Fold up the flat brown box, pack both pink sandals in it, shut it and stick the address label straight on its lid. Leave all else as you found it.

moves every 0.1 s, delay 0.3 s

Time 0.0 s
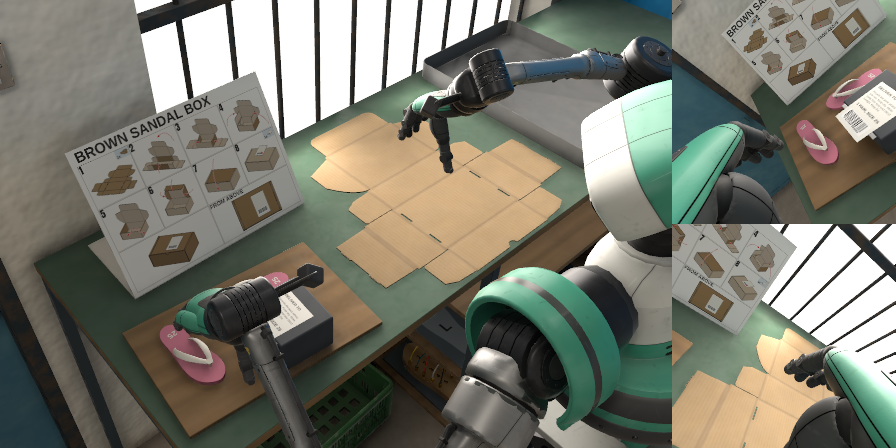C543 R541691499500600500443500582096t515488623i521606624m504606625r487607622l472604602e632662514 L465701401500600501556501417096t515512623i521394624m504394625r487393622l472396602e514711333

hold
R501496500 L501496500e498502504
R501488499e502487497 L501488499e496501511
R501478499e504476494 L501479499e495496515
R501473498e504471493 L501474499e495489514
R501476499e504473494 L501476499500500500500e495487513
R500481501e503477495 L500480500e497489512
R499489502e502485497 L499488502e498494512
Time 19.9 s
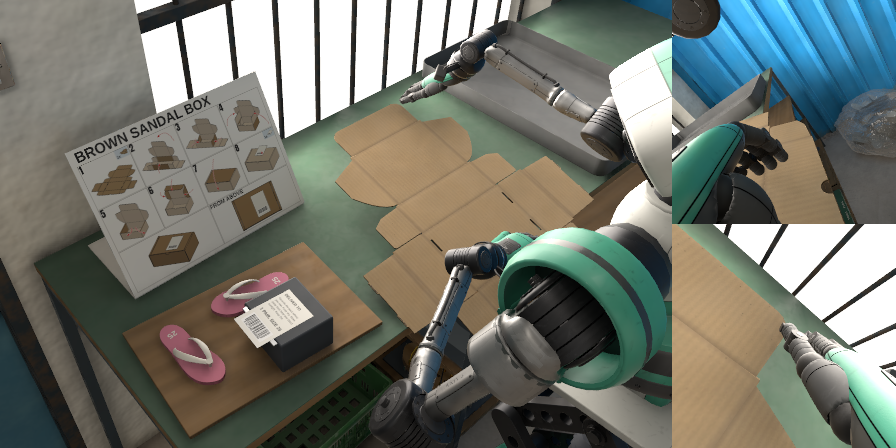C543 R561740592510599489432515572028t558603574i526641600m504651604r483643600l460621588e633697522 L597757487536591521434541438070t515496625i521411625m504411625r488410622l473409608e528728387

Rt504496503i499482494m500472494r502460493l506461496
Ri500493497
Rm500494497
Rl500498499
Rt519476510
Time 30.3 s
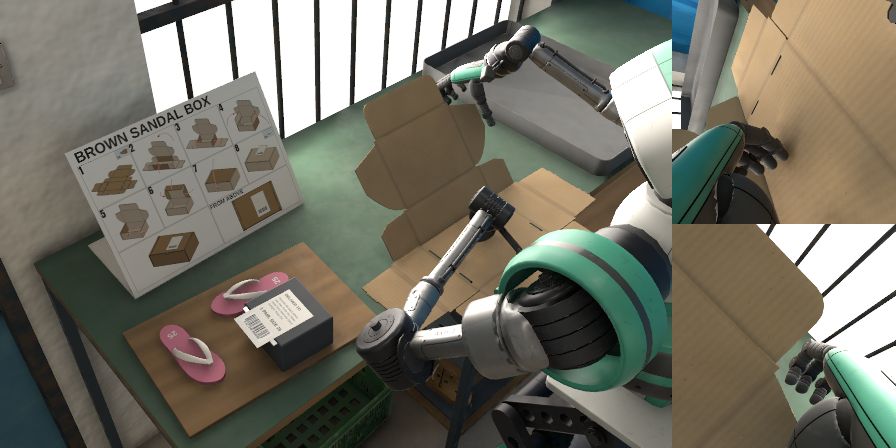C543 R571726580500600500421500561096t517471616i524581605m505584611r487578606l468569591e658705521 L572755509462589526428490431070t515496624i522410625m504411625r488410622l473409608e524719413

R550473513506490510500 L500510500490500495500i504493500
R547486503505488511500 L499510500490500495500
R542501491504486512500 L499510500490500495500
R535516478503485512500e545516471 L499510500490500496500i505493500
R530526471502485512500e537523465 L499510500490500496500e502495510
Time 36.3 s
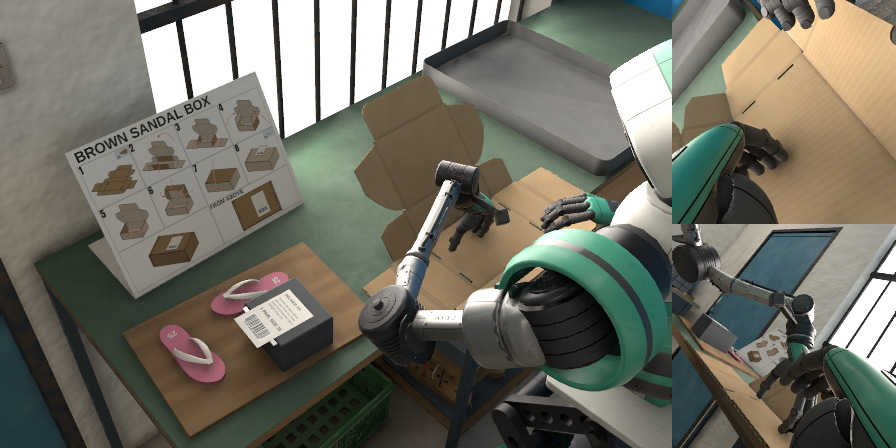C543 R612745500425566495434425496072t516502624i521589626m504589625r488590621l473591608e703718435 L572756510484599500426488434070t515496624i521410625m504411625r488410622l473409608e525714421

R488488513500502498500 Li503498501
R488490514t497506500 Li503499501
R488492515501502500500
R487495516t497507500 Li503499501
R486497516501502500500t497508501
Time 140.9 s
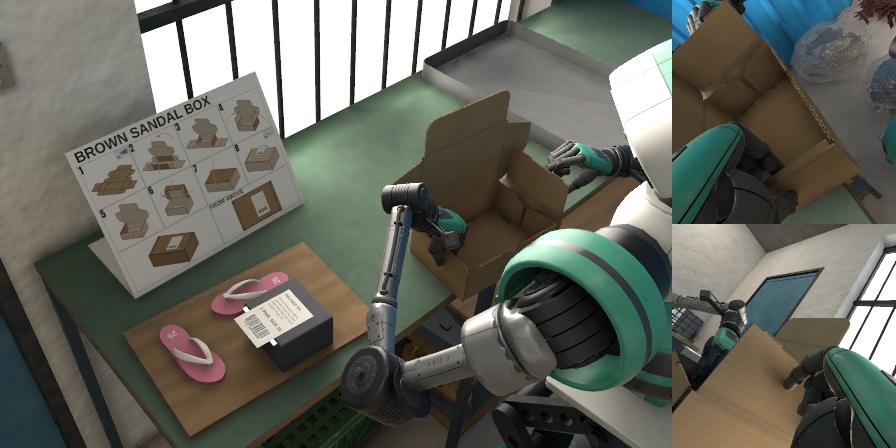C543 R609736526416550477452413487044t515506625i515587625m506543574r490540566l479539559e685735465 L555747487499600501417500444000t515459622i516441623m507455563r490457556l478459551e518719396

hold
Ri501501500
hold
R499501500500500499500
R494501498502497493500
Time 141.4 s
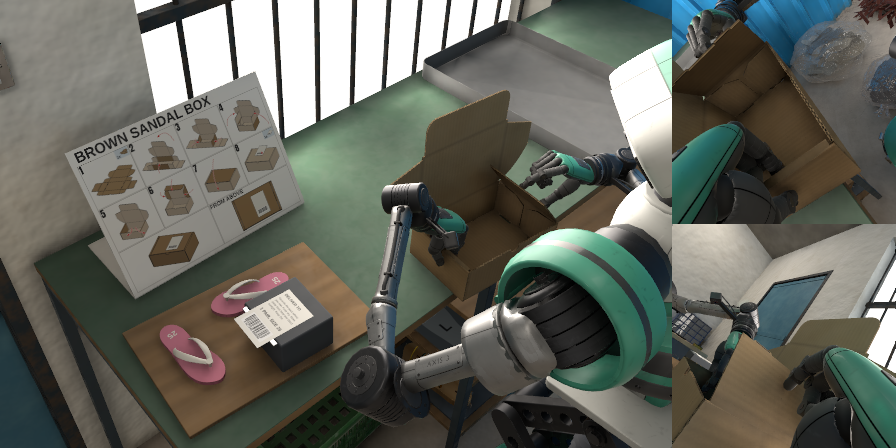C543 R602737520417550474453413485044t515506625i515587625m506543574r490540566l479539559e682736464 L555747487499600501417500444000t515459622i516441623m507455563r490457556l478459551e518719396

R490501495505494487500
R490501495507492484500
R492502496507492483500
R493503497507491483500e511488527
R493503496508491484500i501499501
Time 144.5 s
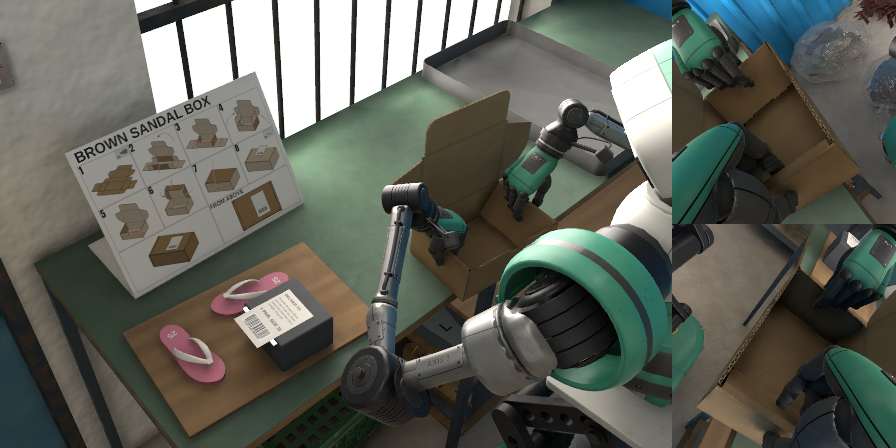C543 R599747518505600504417507445011t515526623i516560623m506544566r490542559l478541554e689717500 L555747487499600501417500445000t515459622i516441623m507455563r490457556l478459551e518719396

R501501501500500498500t503526491i503484494m500500499r500501499
R502501502t503526491i503482493r500501499
R502501502501500499500t504527490i504479491
R503501502t504527489i504477490r500500499l500501499
R503501503t504528489i505475489m500501499
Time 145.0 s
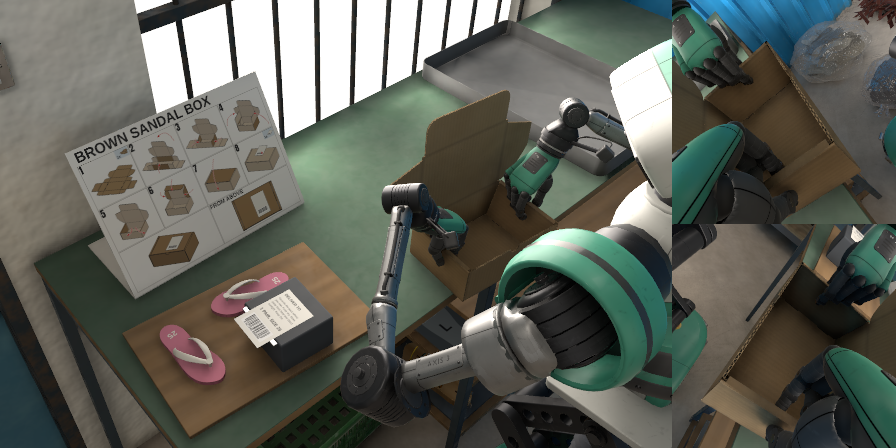C543 R600747519508600505417510445005t515532623i517558623m507544565r490542558l478541553e689716501 L555747487499600501417500444000t515459622i516441623m507455563r490457556l478459551e518719396

Rt504528488i505474488
Rt504528487i505472486r500501499
hold
hold
hold
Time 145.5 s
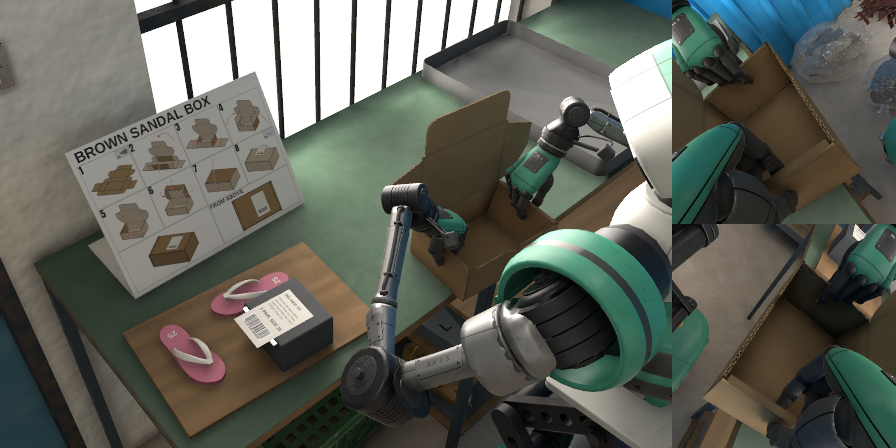C543 R601746519508599506417510445004t515534623i516560624m507545564r490543557l478542552e689716501 L555747487499600501417500445000t515459622i516441623m507455563r490457556l478459551e518719396

R503501503497500504500
R504501504494500508500
R504501504492500511500
R503500504492500511500
R503500503492500511500
R503500503493500511500
R503499503493500512500
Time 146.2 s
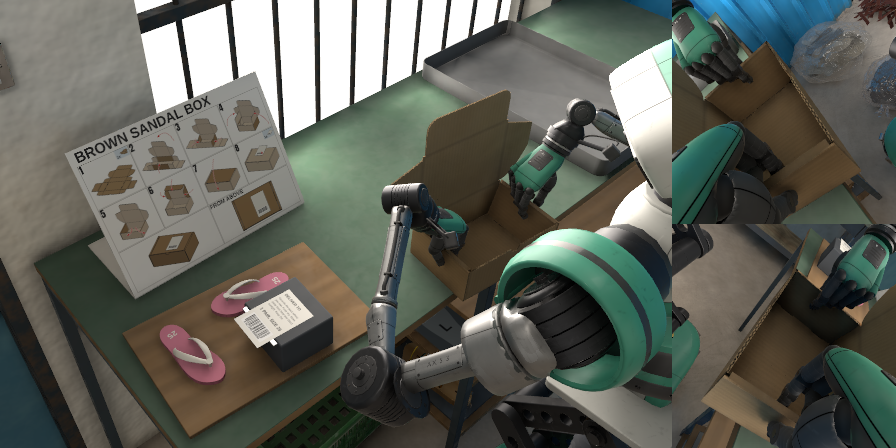C543 R602746519499600499417499445003t515535623i516560624m507545564r490543557l478542552e692717498 L555747487499600501417500445000t515459622i516441623m507455563r490457556l478459551e518719396

R502499503493500511500t504525489i505470485m500500499r500500499l500500499
R501499502495500507500
Rt504524490i505469484
R500500501
hold
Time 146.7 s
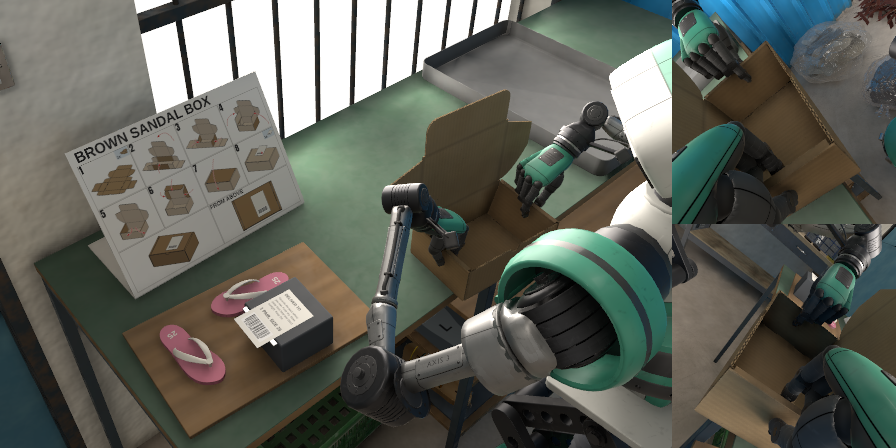C543 R602746520478597486419474447001t515537622i517561625m507545563r490543556l478542551e693721491 L555747487499600501417500445000t515459622i516441623m507455563r490457556l478459551e518719396

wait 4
R500499500
hold
R500499500
hold
hold
R498500499504500494500t502512496i502483494
R496500497508500488500t500501500i500500501
R494500497511499484500t500499500i500501500
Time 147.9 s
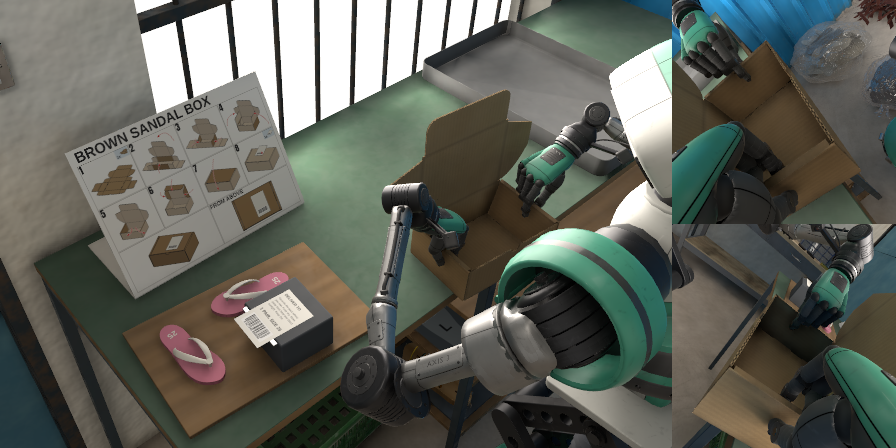C543 R602746520477596485420473447002t515537622i517561625m507545563r490543556l478542551e693721491 L555747487499600501417500445000t515459622i516441623m507455563r490457556l478459551e518719396

R494501497511500484500t500500499i500502499
R494502496511500484500t500500499i500502499
R495502497510500485500t500501499i500502500
R497501499507500490500
hold
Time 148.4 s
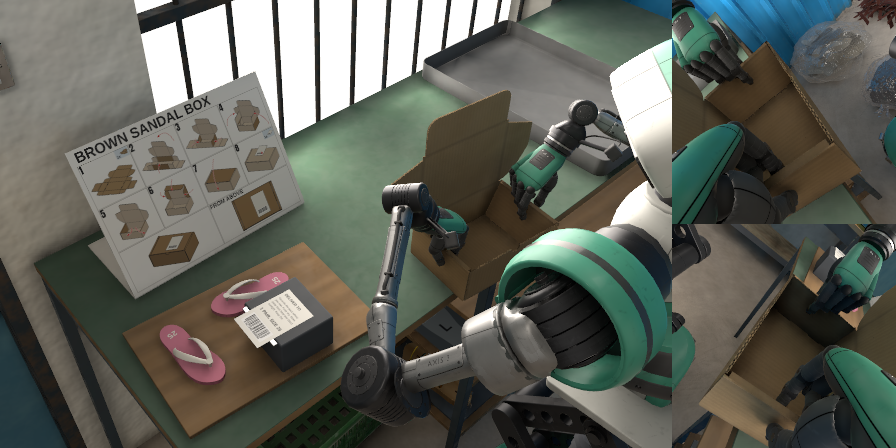C543 R601746519500600500417500445008t515531623i516564625m507545563r490543556l478542551e692717498 L556747487499600501417500445000t515459622i516441623m507455563r490457556l478459551e518719396

Rt501504499
Rt500501501i499499500m500498511r500497510l501497509
Rt501506499i500493498m500498509r500497508l501498507
Rt502518495i502482494m500500504r500499504l501499503
R501500501t503530488i504472488m500500497r500501498l501501498
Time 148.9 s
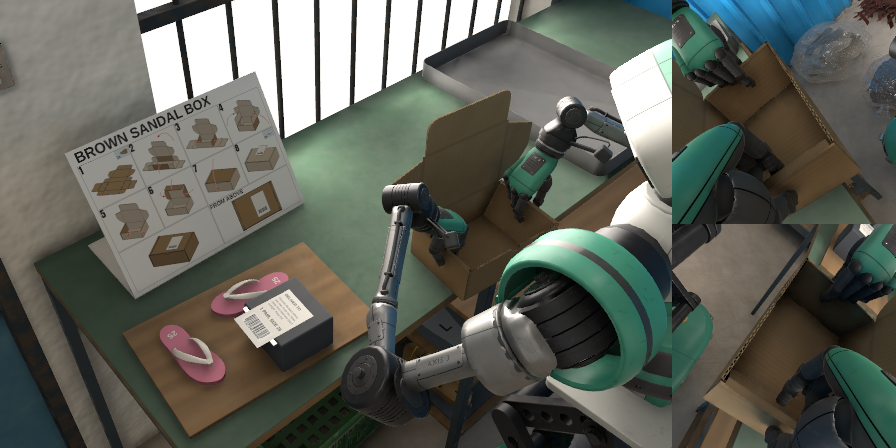C543 R601746518511599508418514445011t515529623i516566625m507544566r490542558l478540553e689715503 L556747487499600501417500445000t515459622i516441623m507455563r490457556l478459551e518719396

R502500502t504532486i505474488r500500497
Rt504532486i503476489m500500497r500500497l500501498
Rt503531486m500500497r500500497l500500498
R500500502i505475489m500500497l500500498
Ri505475488m500500497r500501497l500501498
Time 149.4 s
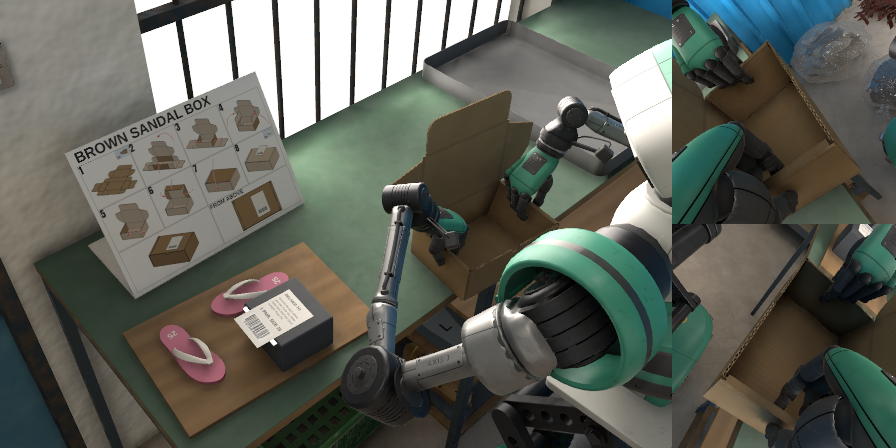C543 R601746519511599508417514445003t515533623i516559623m507543568r490540561l479540555e689715502 L556747487499600501417500445000t515459622i516441623m507455563r490457556l478459551e518719396

hold
hold
R501500502497500504500m500501499r499501499l500501499
R502500503494500509500
R503500503491500512500 Lt504474487i505526487
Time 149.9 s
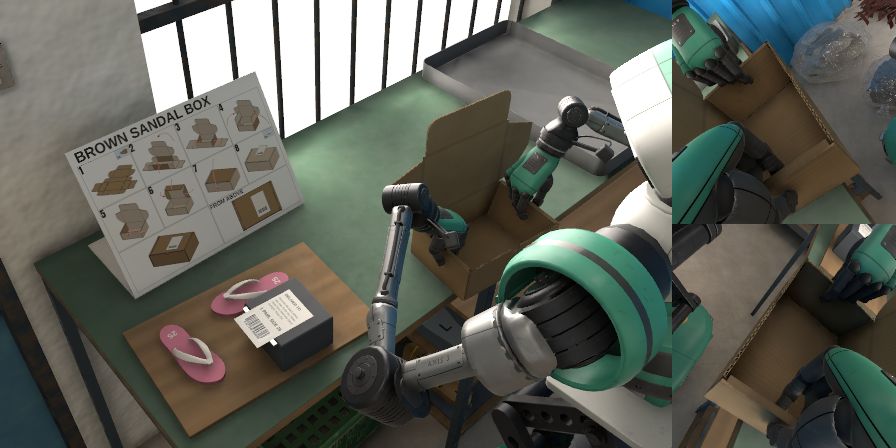C543 R601746519511599508418513445003t515533623i516560624m507543564r490541557l478541552e689715502 L556747487499600501417500445000t515458622i516441623m507455563r490457556l478459551e518719396

R503499502491500512500
R502499502492500512500
R502499502492500512500
R502500502491500512500
R502500502492500511500t504527488i505473487m500501499r500501499
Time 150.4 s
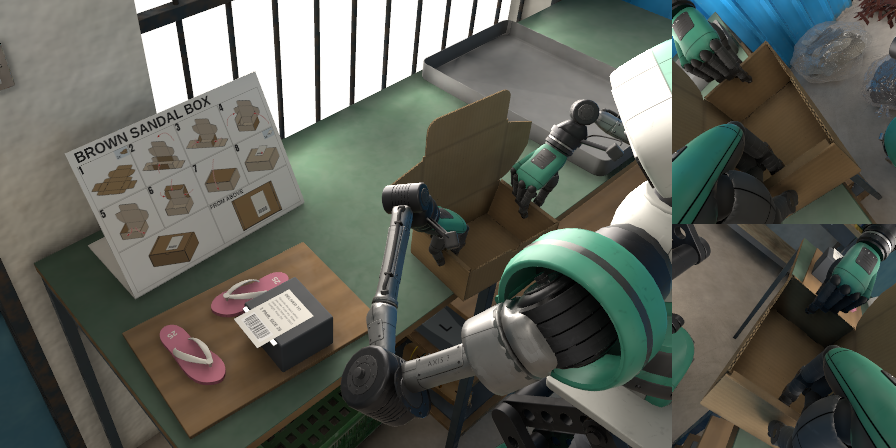C543 R602746519492600495417491445002t514536622i516560624m507544563r490542556l478542551e694717496 L556747487499600501417500445000t515459622i516441623m507455563r490457556l478459551e518719396

R501500502495500507500
R500499501498500503500
Rt504525489i505471486
hold
hold
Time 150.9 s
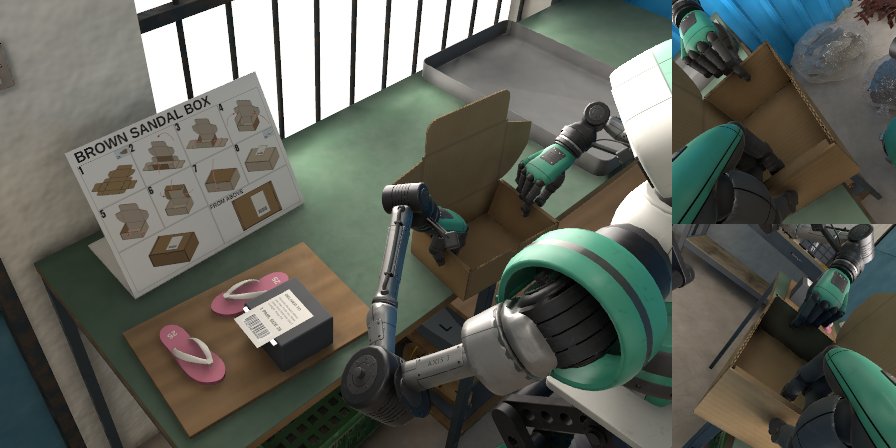C543 R602746520477596485420473447001t515537622i517561625m507545562r490543556l478542551e694719492 L556747487499600501417500445000t515459622i516441623m507455563r490457556l478459551e518719396

R498501499504500494500t502513495i503485494
R495501497508500487500t501500500i501500500
R494500496511500484500t500499500i500501500e494491518
R494501496511500484500i500502500
R494502496511500484500t500501499i500503500
R495502497510500485500t500502499
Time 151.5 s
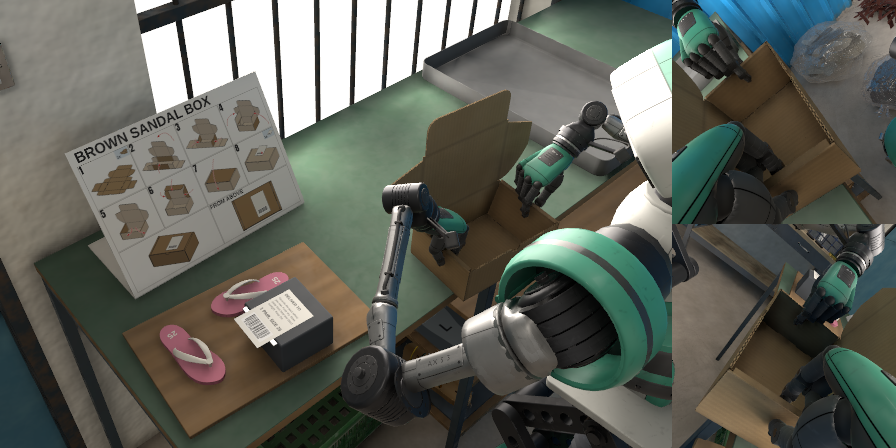C543 R602746519488599492417486445005t514534623i516561625m507545562r490543556l478542551e693717496 L556747487499600501417500444000t515459622i516441623m507455563r490457556l478459551e518719396

R496501498507500490500t501503499
hold
Rt501506498
Rt501502500i499499500m499498512r500497510l501497508
Rt501508499i500493499m499498510r500498508l501497507
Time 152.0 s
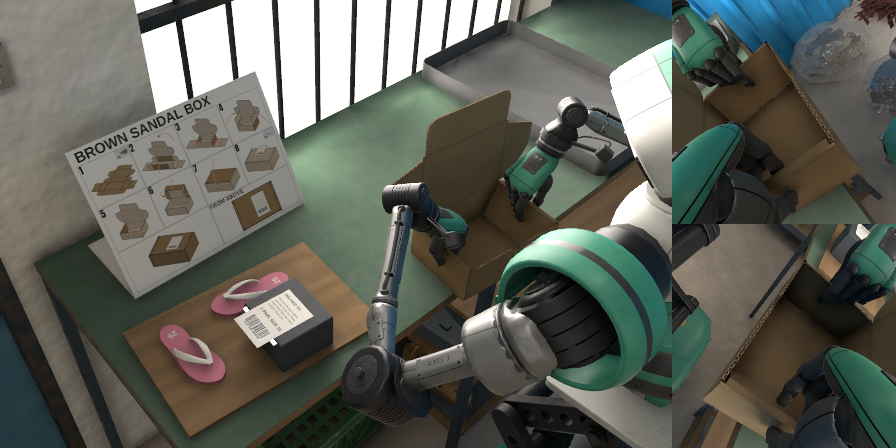C543 R601746518511599507417513445011t514529623i516565625m507545562r490543556l478542551e689714503 L556747487499600501417500445000t515459622i516441623m507455563r490457556l478459551e518719396

R500501501t502518495i502483495m500500505r500499504l501499503
R501501502t504530488i505473488m500500497r500501498l500501498
R502500502t505533486i505474488r500500497
Rt504533486i505476489m500500497r500500497l500501498
Rm500500497r500501497l501501498
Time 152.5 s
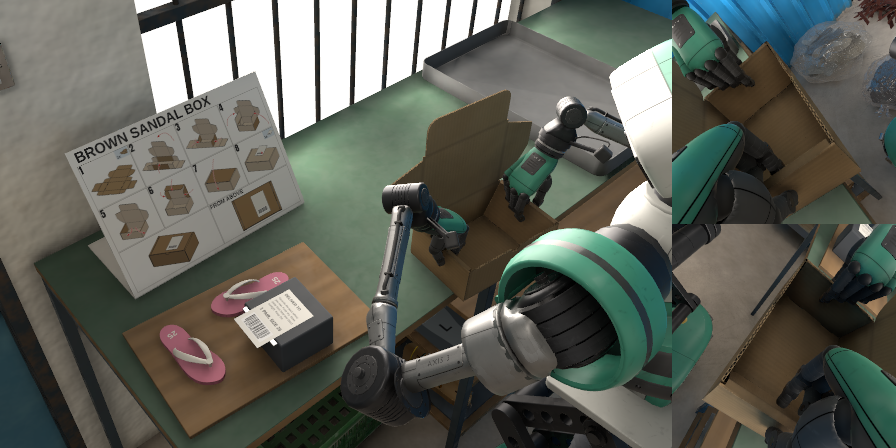C543 R601747519511599508417514445005t514531623i516559624m506544571r490541563l479540557e689714503 L556747487499600501417500445000t515459622i516441623m507455563r490457556l478459551e518719396

R500500501m500500497l501501498
Ri505475488m500500497r500501497l500501498
hold
hold
R501500502497500504500t504531485m500501499r500501499l500500499
